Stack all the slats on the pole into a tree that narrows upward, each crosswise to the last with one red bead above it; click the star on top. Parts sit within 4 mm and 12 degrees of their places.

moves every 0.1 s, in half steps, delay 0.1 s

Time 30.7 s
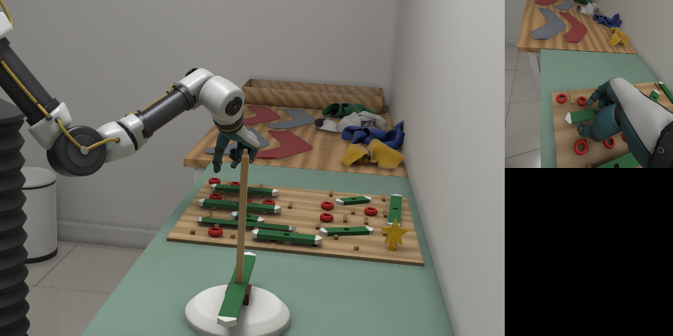C517 R491614645474594522566500575023t515520625i515574625m506543574r490540566l479539560e421593577

B506508517
hold
hold
R500496498
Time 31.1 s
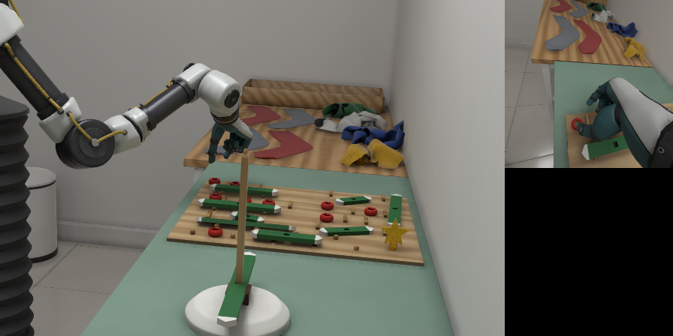C517 R488614659473594521561500579023t515520625i515574625m506543574r490540566l479539560e422593588

hold
hold
hold
hold
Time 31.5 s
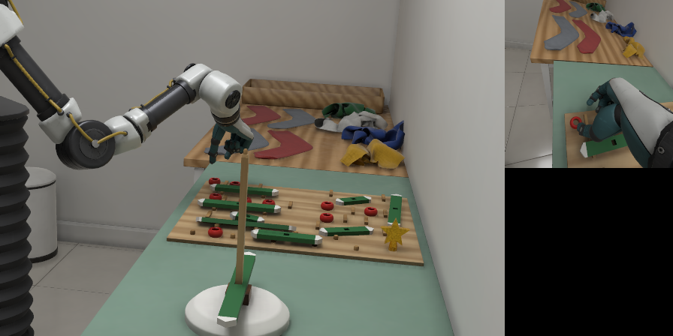C517 R488614658473594521561500579023t515520625i515574625m506543574r490540566l479539560e422593588

hold
hold
hold
R494504501500494500500
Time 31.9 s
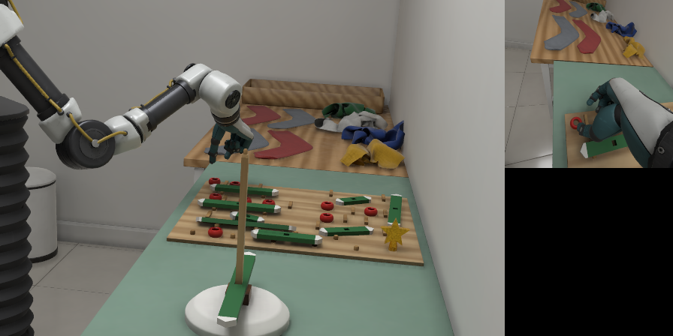C517 R488614659473594521561500579023t515520625i515574625m506543574r490540566l479539560e422593588

R492514502500488500500
R488530503500480500500
R486540501500476500500
R488546501500480500500
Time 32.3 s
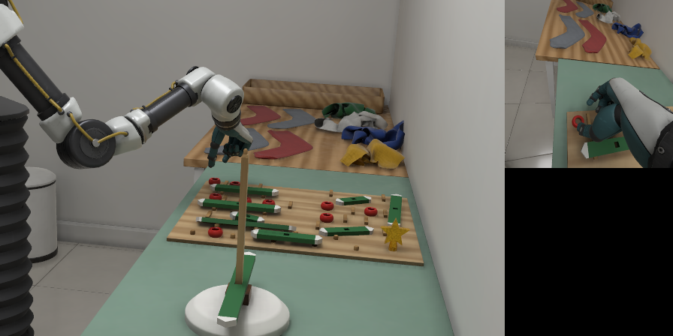C517 R487618659471594519555500584023t515520625i515574625m506543574r490540566l479539560e423592588

R492542502
R494534501
R496524501
R498512500
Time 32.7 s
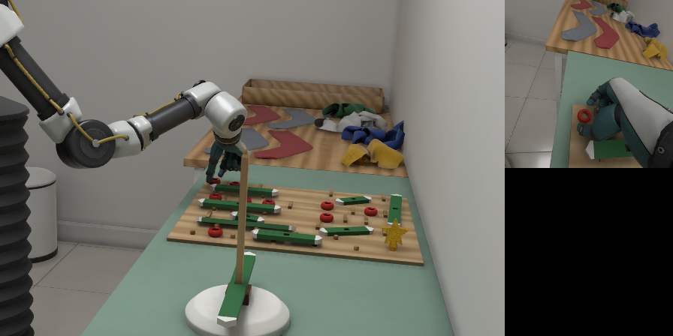C517 R485627659469594516547500588023t515520625i515574625m506543574r490540566l479539560e422593589

hold
hold
Rt500505500i500495500
hold
Ri500495500
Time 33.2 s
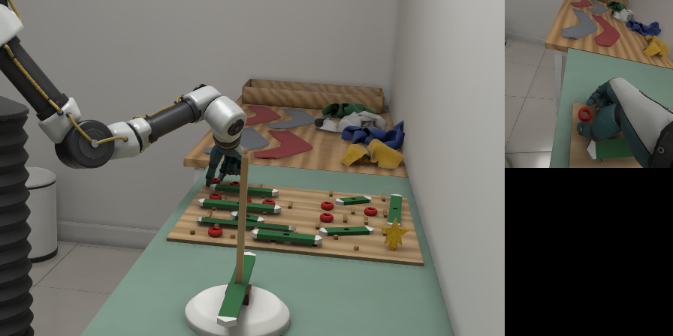C517 R486628659470594516547500588023t516520625i515573625m506543574r490540566l479539560e422593590

Rt500506500i500495500
Rt499506500i499495500
Rt499507500i500495500
Rt499508499i500495500
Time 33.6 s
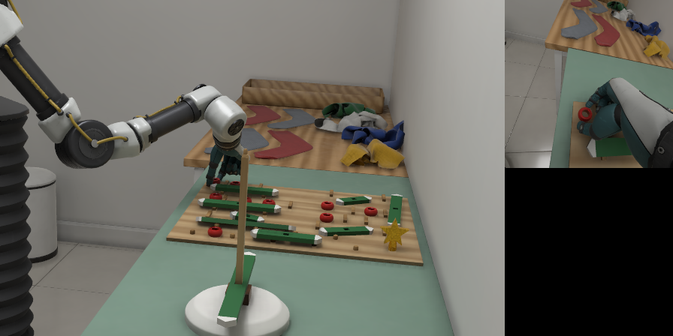C517 R486628659470594516547500588017t516523625i515567626m506543574r490540566l479539560e422593590

Rt499504499i500498500
Rt500510498i501492498m500500499r500500499l500500499
Rt500516495i502486495m500500497r500500497l501500497
Rt501521494i503482494
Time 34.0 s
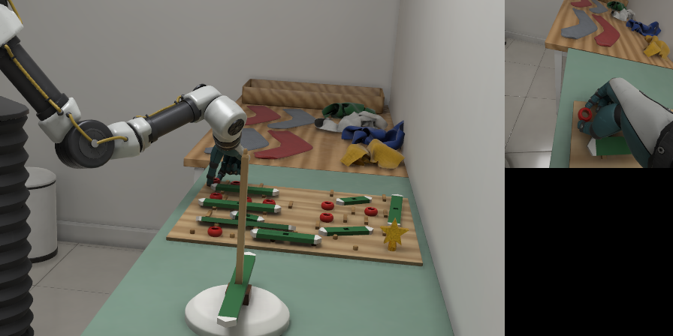C517 R486628659470594516547500588014t516525625i515565626m506543574r490540566l478539560e422593590

Rm500500497r500500497l501501497
Rm500500497r500500497l501500497
Rm500500497l500500498
Rm500500497r500500497l500500498
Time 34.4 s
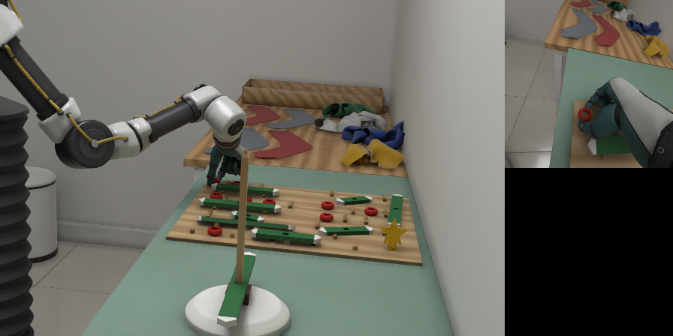C517 R486628659470594516547500588013t516526625i516564625m506543570r490540562l479540556e422593590

hold
R496492499m500500497r500501497l500501498
R496482499
R500460498t501517496i501486496m500500497l500501498
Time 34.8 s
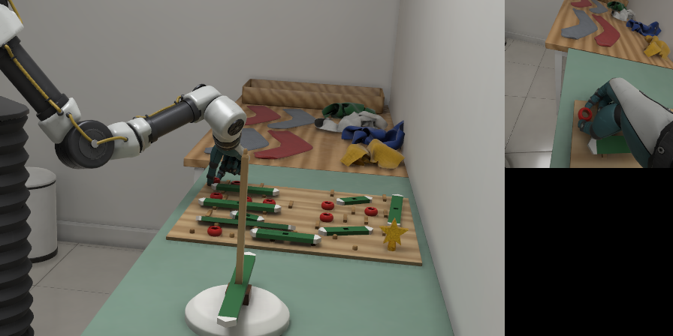C517 R485628659470594516547500588012t516526625i516564625m506544566r491541558l479540553e422593590

R501436496t501512497i501491497m500500497r499501498
R509416488500504498500t501509498i501492498m500501498l500501499
R522410472500510500500r499501499
R536408461500514500500r500501500
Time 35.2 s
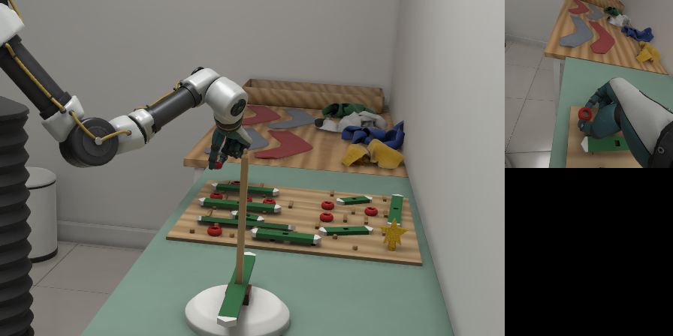C517 R487615657471594517549500587013t516526625i515565625m506544563r490542556l478541551e424591588

R542410451500518500500
R546412448500520500500
R546412448500520500500
R546412448500518500500
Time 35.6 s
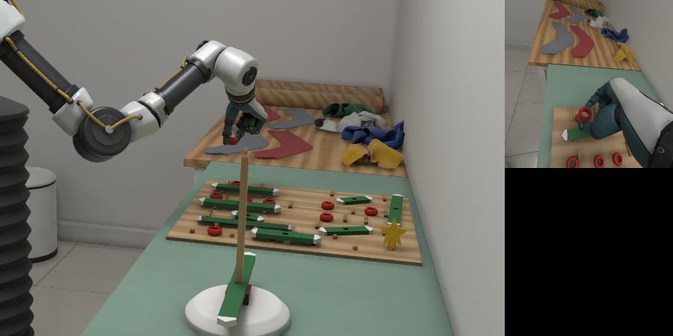C517 R496598647473594520560500580013t516526625i515565626m506544563r490542557l478541551e432585580

R545412446500518500500
R547412446500520500500
R546412448500520500500
R546412448500520500500
